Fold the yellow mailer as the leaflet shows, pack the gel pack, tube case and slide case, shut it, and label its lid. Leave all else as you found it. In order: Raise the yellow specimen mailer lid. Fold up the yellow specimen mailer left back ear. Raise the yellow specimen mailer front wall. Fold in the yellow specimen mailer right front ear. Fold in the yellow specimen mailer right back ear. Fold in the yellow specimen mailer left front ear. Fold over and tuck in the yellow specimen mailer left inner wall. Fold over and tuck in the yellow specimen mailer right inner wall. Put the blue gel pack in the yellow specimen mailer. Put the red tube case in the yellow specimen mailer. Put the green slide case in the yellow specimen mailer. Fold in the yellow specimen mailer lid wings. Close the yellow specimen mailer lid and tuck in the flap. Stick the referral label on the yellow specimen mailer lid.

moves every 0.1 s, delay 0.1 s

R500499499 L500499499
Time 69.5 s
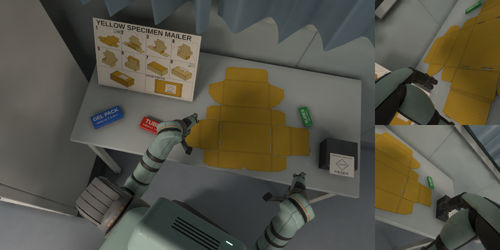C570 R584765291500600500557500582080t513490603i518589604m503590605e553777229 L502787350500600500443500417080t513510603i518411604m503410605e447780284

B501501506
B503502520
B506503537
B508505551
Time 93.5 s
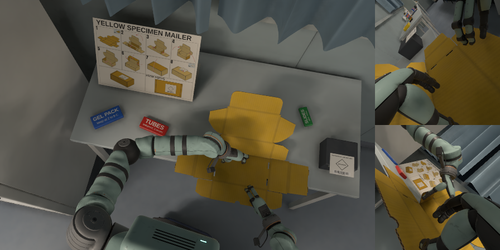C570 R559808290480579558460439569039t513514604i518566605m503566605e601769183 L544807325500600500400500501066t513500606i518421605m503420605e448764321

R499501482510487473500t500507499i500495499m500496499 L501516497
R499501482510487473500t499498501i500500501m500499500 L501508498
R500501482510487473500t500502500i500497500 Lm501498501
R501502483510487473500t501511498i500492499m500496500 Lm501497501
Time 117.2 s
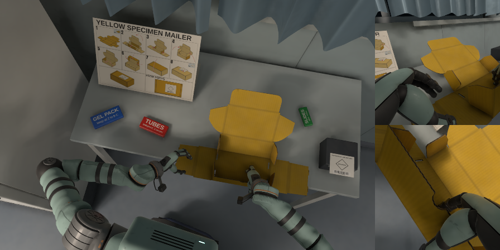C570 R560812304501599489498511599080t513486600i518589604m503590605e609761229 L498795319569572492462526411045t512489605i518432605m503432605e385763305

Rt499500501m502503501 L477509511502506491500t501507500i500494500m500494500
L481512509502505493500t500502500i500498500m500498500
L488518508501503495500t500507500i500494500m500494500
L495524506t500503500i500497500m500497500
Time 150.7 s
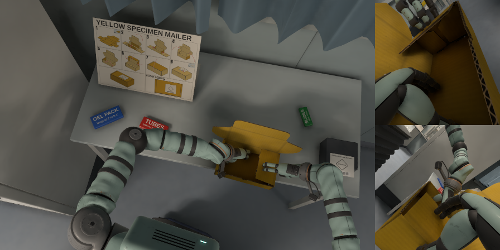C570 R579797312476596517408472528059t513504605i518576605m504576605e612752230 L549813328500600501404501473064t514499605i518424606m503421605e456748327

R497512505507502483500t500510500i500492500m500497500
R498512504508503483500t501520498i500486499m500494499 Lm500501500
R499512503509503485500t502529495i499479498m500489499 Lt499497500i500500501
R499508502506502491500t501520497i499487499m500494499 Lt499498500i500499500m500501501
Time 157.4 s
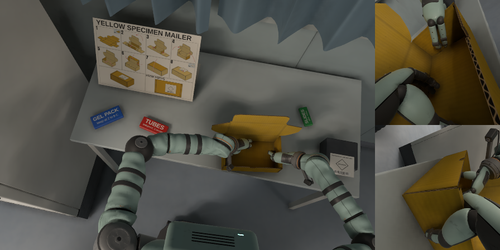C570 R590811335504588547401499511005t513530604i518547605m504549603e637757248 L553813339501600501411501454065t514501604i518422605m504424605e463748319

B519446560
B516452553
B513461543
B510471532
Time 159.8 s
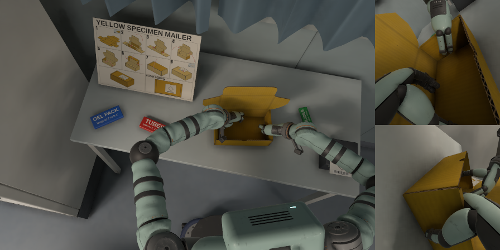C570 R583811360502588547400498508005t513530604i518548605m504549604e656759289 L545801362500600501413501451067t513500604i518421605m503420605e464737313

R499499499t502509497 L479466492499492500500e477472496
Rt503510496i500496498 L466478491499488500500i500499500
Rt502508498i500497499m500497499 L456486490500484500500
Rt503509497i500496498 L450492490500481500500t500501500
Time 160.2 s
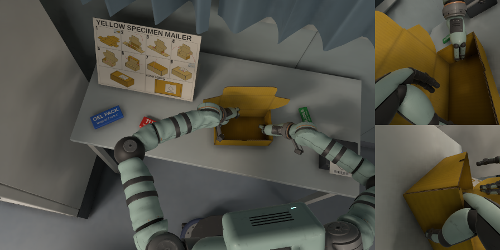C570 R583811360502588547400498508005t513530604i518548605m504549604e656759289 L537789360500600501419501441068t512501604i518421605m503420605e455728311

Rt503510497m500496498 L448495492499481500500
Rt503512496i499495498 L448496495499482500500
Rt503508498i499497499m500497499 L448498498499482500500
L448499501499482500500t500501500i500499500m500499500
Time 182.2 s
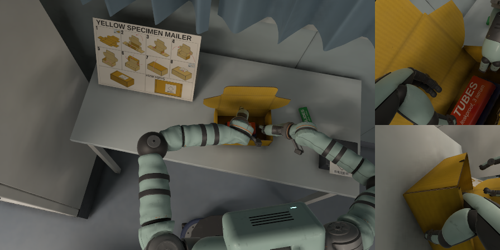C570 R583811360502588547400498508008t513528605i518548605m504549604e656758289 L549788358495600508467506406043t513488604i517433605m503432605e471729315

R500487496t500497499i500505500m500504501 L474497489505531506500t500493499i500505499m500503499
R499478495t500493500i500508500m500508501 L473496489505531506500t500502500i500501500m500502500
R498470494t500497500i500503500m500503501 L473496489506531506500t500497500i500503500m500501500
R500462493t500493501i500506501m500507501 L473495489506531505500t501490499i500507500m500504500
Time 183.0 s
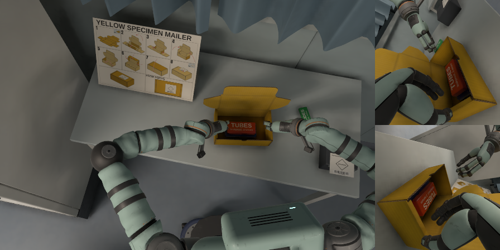C570 R586790356502588547400499507029t513518604i518560605m504561605e663745288 L527786351497595532404506474026t513479604i518442605m503439605e444719305

R546498506497494499500t500498500i500502500m500502500 L506529514503517503500t500501500i500499500m500500501
R546503514497493499500t500495500i500505500m500505500 L505531513502509502500t500497500i500503500m500503500
R543504521497491499500t500498500i500502500m500502500 L501529511t499506502i500497501m500501501
R540504527496491499500t500495500i500505500m500504500 L499528510
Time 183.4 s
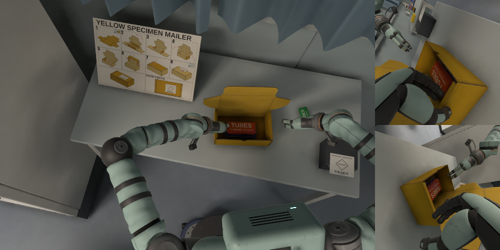C570 R604788358498590543400499497037t512514604i518564605m504565605e667739282 L529799356501593537400502499022t513476603i518443605m503440605e450723309

R538505529496491499500t500498500i500502500m500502500 L499526509t500502500i500499500m500502500
R532509525498492499500t500495500i500504500m500504500 L499516505
R525514520498494498500t500498500i500502500m500502500 Lt500497500i500503500m500503500
R514520511499497498500t500496500i500504500m500504500 Lt500497500i500501500m500501500
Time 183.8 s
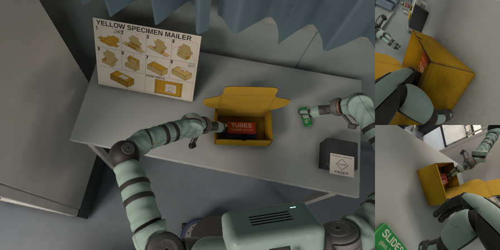C570 R621792370493592538401499483045t512511605i518568605m504568605e662744289 L529810361501593537400502500023t513478604i518443605m504442605e453733310

R505523503500499499500 Lt501491498i500505499m500502499
R500516499 Lt500497500i500503500m500504500
Lt500496499i500503499m500502499
Lt501489497i500508498m500505499
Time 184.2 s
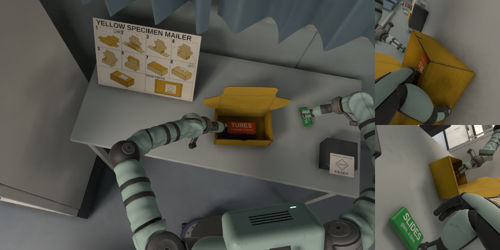C570 R625801373492593537402499480052t512507605i518572605m504572605e657749293 L529810361501593537400502500013t513472603i518447605m504446605e453733310

R499498499 Lt500502500i500499500m500500501
Lt500494498i500504499m500503499
Lt501488495i499508497m500504498
Lt502479492i499514495m500508497
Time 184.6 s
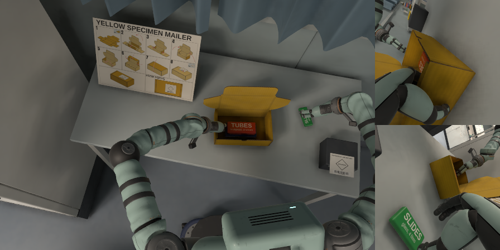C570 R625801373493593537402500480052t512507605i518572605m504572605e657749293 L529810361501593537400502499008t513470603i518449604m504448604e453733310

Lt502481492
Li500513495
Lt502481491i500514494m500507497
hold
Lt502480491i498514494m501508497
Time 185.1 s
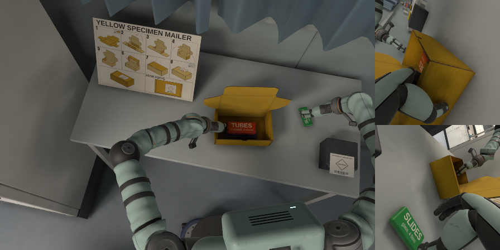C570 R625801373493593537402500480052t512507605i518572605m504572605e657749293 L529810361501593537400502500004t513467603i519451604m503450604e453733310

hold
hold
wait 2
R498497499
hold
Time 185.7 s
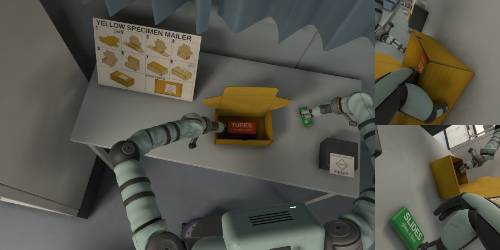C570 R625801373493593537402500480052t512507605i518572605m504572605e657749293 L529810361501593537400502500004t513467603i516451604m504450604e453733310

hold
hold
R500508498500499500500
R500518498500498500500t501502500i500498500m500498500
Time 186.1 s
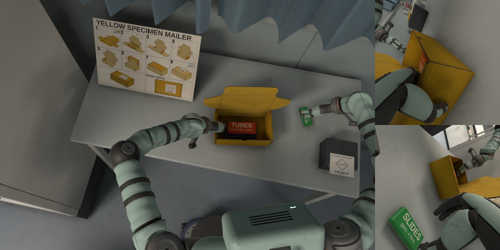C570 R625801373492593537402500480052t512507605i518572605m504572605e657749293 L529810361501593537400502500004t513467603i516451604m504450604e453733310

R500520498t501505500i500497500m500499500
R500517498t500503500m500498500
R499514499t500502500
R499511499t500508500i499495500m500497500
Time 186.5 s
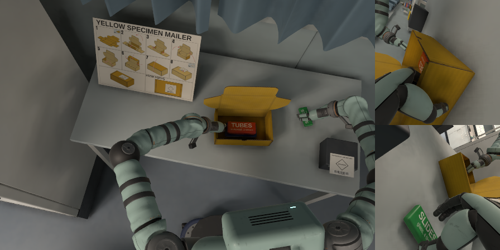C570 R625810373492593536402500479047t513510605i518569605m504571605e655753294 L529810361501593537400502500004t513467603i516451604m504450604e453733310

R499506499t500501500i500499500m499500500
Rt500507499i500495500m500498500
Rt500497500i500501500
Rt500499500i500499500m500498500
Rm500497500
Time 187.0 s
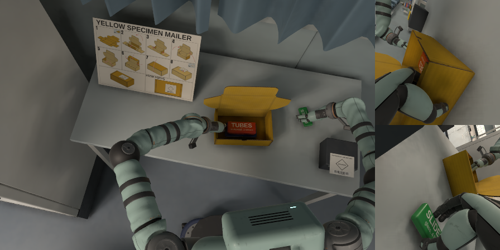C570 R625813373492593536402500479040t513514604i518566605m504568605e653755294 L529810361501593537400502500004t513467603i516451604m504450604e453733310

Rt500502500i500497500
Rt500502500i500499500m500500501
R499498498t500508499i500495499m500499500
Rt500501500i500499500
Rt500506499i500495499m500497499
Rt501509498i500493499m500496499
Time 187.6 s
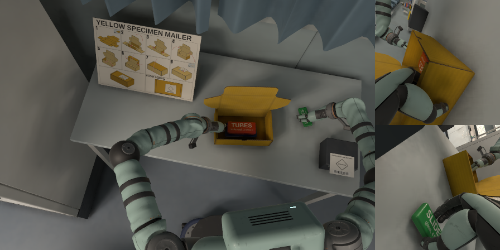C570 R625813373492593536402500479035t513516604i518564605m504566605e653755294 L529810361501593537400502500004t513467603i516451604m504450604e453733310

Rt501514497i500490498m500495499
Rt501514497
Rt501514497i499489498m500495499
Ri499488498
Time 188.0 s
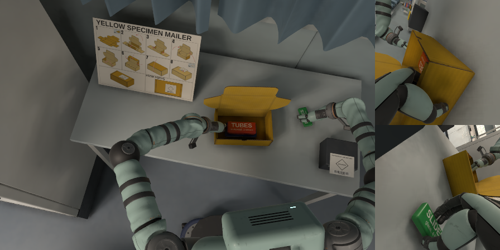C570 R625813373492593536402500479031t512519604i518562605m503563604e653755294 L529810361501593537400502500004t513467603i516451604m504450604e453733310

Rt502514497
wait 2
R496477496
R492456493501501499500
R489454491500506500500e518475490
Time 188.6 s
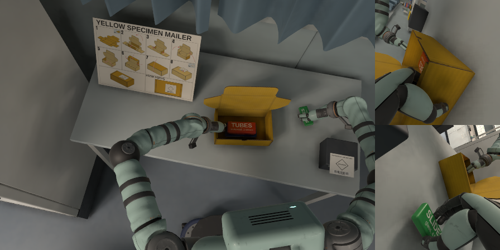C570 R624804372493593537402501480031t513518604i518562605m503562604e657751292 L529810361501593537400502500004t513467603i516451604m504450604e453733310

R487463490500512500500
R485476489500520500500
R483487487500527500500
R482492487500530501500
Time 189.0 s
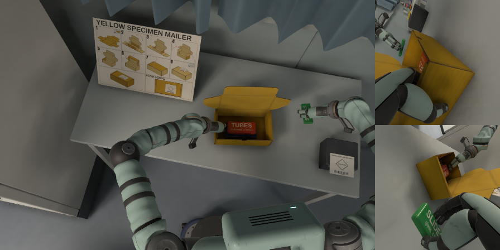C570 R619794368503593537400501503031t513518604i518562605m503562604e664743287 L529810361501593537400502500004t513467603i516451604m504450604e453733310

R481493487500531501500
R481494486500532501500
R481494487500532500500
R481494488500532500500
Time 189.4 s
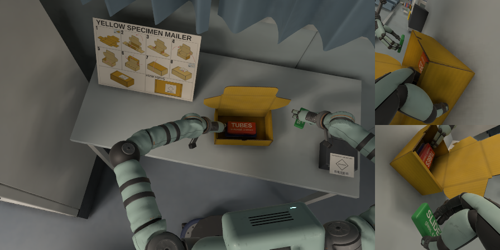C570 R611791362521593531416501554031t513518604i518562605m503562604e668735282 L529810361501593537400502500004t513467603i516451604m504450604e453733310

R482493489501532501500
R482493489501532501500
R480494490500532500500
R476495492500530500500
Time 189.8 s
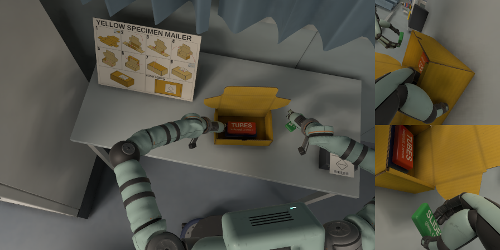C570 R604790358531593520445500584031t513518604i518562605m503562604e665740286 L529810361501593537400501500004t513468603i516451604m504450604e453733310

R471495494500526500500
R464495497500521500500
R458496500500517500500
R453498503500513499500
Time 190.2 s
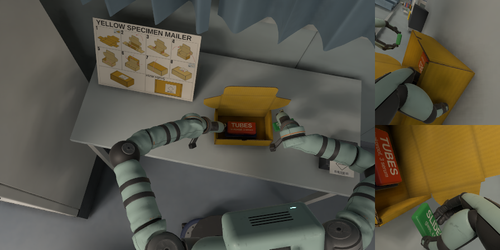C570 R591788356536593508479500598031t513518604i518562605m503562604e652749299 L529810361501593537400501500004t513467603i516451604m504450604e453733310

R449498505500511499500
R448497505500510500500
R449499505501509500500
R455505504501508500500
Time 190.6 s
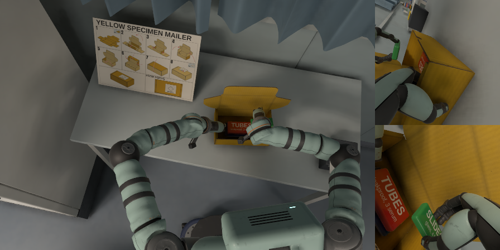C570 R568788358538593501495500600031t513518604i518562605m503562604e628753313 L529810361501593537400502500004t513467603i516451604m504450604e453733310

R464513503500506500500
R479525501
R494533500501501501500
R501530499
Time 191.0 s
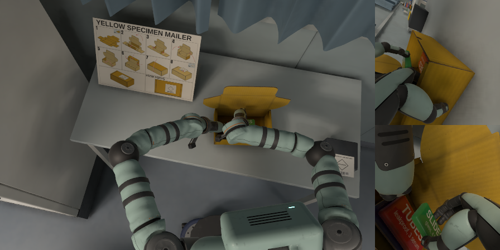C570 R555797360538592498503500600031t513518604i518562605m503562604e610757316 L529810361501593537400502500004t513467603i516451604m504450604e453733310

R502521498
R501510499
R501503499500500500500t501511498i500492499m500497500
Rt501504500i500497500m500499500
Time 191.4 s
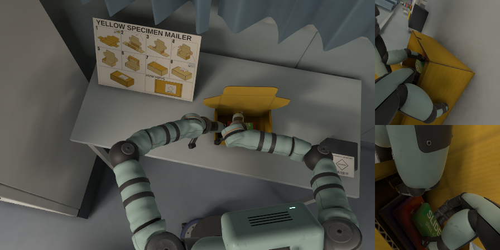C570 R555804360538593499503499600031t512518604i517561605m503562604e609761314 L529810361501593537400502500004t513468603i516451604m504450604e453733310

Rt501500500i500501500m500501500
Rt501499500i500502500m500502500
Rt501499500
hold
Rm500499500
Ri501503501
Rt500501500
hold
Ri502504501
R502499499t501500499i502506500m500502500
R502486499
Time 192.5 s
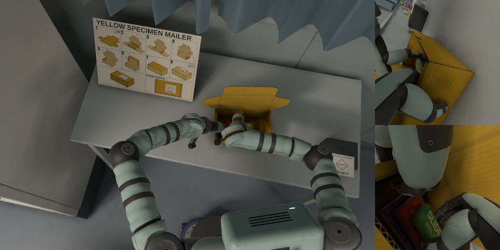C570 R555804360538593500503499600035t513515604i517562605m503563605e609761314 L529810361501593537400502500004t513468603i516451604m504450604e453733310

R502469499t500501499i501505500m500501500e502487506
R502455499500500502500t500499500i499500500e504481508
R503449498502500504500t499499501i499497500m500499501e507479508
R505447498504499507500t500502500i499498500m500500501e512479507
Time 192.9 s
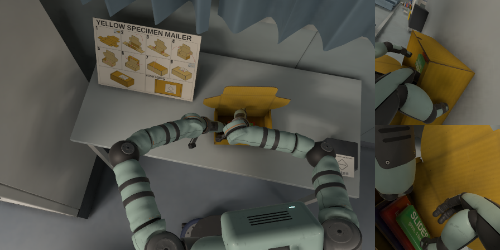C570 R555793360536593499503500600038t513516603i519568605m503564605e611756316 L529810361501593537400502500004t513468603i516451604m504450604e453733310

R506446498504499510500t500507500i500496500m500499500e516479505
R507446498505499511500t500500501i500499500e517479503
R508446497506499511500t500504500i500496500m500497500e517479502
R508447497505499512500t500498500i500498500m500498500e516480501
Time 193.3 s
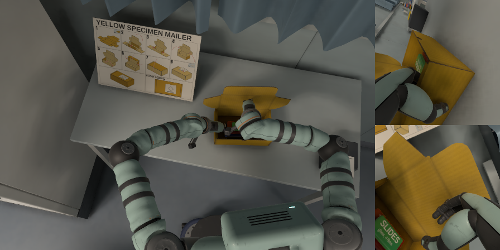C570 R557770360523597507502493600032t513519604i518564605m503564605e618747319 L529810361501593537400502500004t513468603i516451604m504450604e453733310

R507448499505499512500t500504499i500498500m500499500e514481501
R507453504505499510500t500509498i500495499m500498499e509485500
R505461511504499508500t500499500i500500501m501500500e503492500
R504476523503499505500t500503500i500497500m500498500e495502501
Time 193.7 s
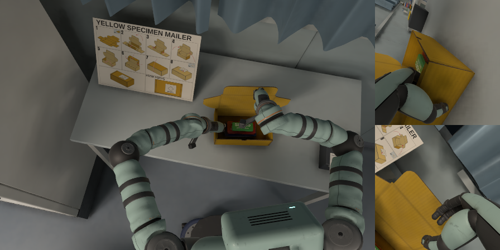C570 R560748361506599515502485599028t513521604i518561605m503562605e624738319 L529810361501593537400502500004t513468603i516451604m504450604e453733310

R502492532501500502500t500498501i500500501e489510502
R501504527i500498499m500500501
R500511516501500500500t500505499i500495499m500498500
R500514507t500502500i500496500m500496500
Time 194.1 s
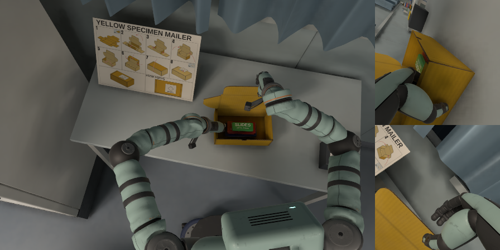C570 R561744373501599516502483599025t513521604i518559605m503561605e622741319 L529810361501593537400502500004t513468603i516451604m504450604e453733310

R500515502t500503501i500497501m500495500
R500515501i500497501m500495500
R500513501t500499500i500499500m500499500
R500508500t500506498i500494498m500497499
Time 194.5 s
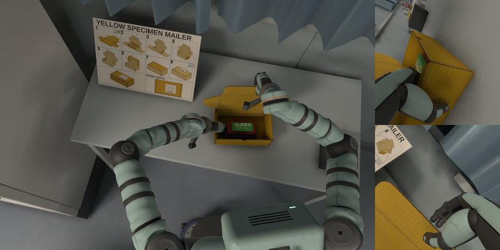C570 R561750375501598517502483598018t513524605i518555606m503556605e622744318 L529810361501593537400502500004t513468603i516451604m504450604e453733310

Rt500502500i500498500m500498500
Rt500505499i500496499
Rt500498501i500500501
Rt500501500i500499500
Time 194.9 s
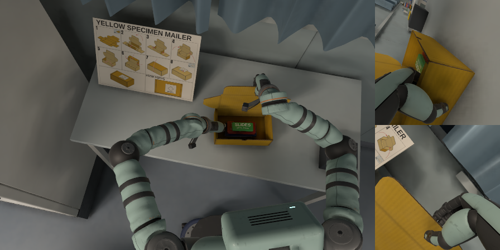C570 R561752375501598517502483598012t513528604i518551605m503553605e622746318 L529810361501593537400502500004t513468603i516451604m504450604e453733310

Rt500506498i500496499m500498499
Rt501514495i499490496m500495498
Rt502517494i499489496m500494498
Rt501512496
hold
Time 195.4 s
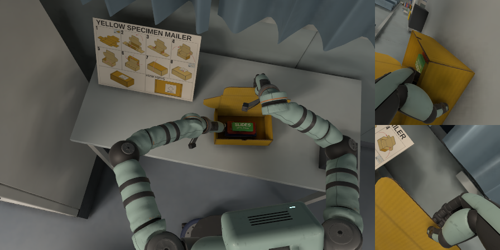C570 R561752375501598517502483598000t513536602i517547604m503548603e622746318 L529810361501593537400502500004t513468603i516451604m504450604e453733310

Ri500490496m500497499
Rt501510496
hold
hold
Ri499490496
Rm500497499
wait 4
R501499498
hold
hold
R501501490512500500500
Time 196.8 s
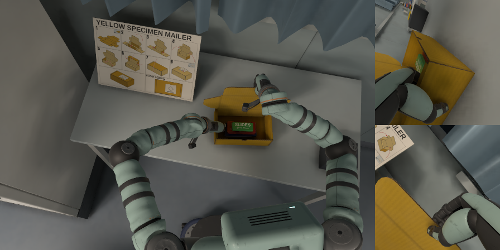C570 R561752375501598518502482598000t513536602i517546604m503547604e622746318 L529810361501593537400502500004t513467603i516451604m504450604e453733310

R501503481524500500500
R501505476528500499500
R501507477529500499500
R500510480529500500500e517518484
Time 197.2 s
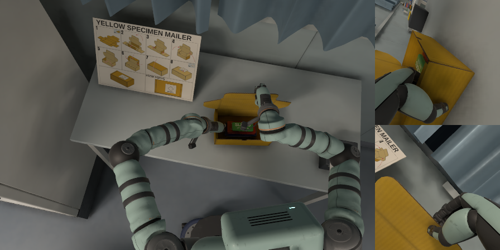C570 R561753368502584554502445584000t513536602i517547604m503548604e629755312 L529810361501593537400502500004t513467603i516451604m504450605e453733310

R500514483529500500500e515515486
R501517484529500499500i500488495m501495498e512514486
R501520485528500499500t500507498i500486495e509515487
R501525489528500500500t501507498i500487496m501494498e504515489
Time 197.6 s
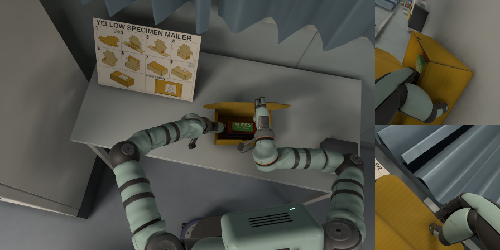C570 R561756362503557582501418557000t514540600i518549605m503550605e633760307 L529810361501593537400502500004t513467603i516451604m504450605e453733310

R500530493527500499500e500516491
R500528496522499499500
R499522497515499499500t500505497i498490496m500495498
R498516497509500500500t500503498i499497499m500499499
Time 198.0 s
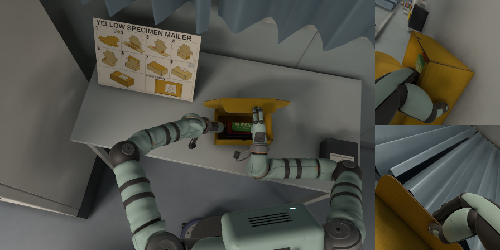C570 R561766359502523597500403523000t515539602i519549606m504550605e634767303 L529810361501593537400502500004t513467603i516451604m504450605e453733310

R498513497504500500500t500502499i500501500m500501500
R499512499500499500500t500502499i501501500m500502500
R499512501497499500500i501500500
R499512502496500500500t500501499i500500499m500501500
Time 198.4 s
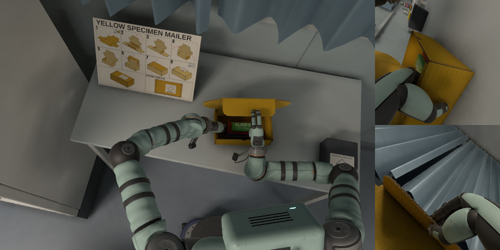C570 R561771359502518598500402518003t514538602i519553606m504553606e632770301 L529810361501593537400502500004t513467603i516451604m504450605e453733310

R499512502496500500500t500499499i500500499m500501499
R499511504495500500500t500491501i500505499m500505500e497500502
R499511506494500500500i499501499m500501499
R499511507494500500500t499484502i499505499m500505499
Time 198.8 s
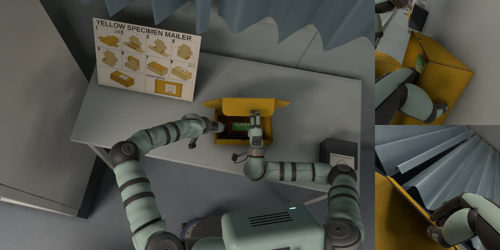C570 R561777361502525597501403525016t514531602i519559606m504560606e631771301 L529810361501593537400502500004t513467603i516451604m504450605e453733310

R500510507494500500500t499488502i498503499
R500507504
Rm499499499
R500500500499500500500i500498499m499497499
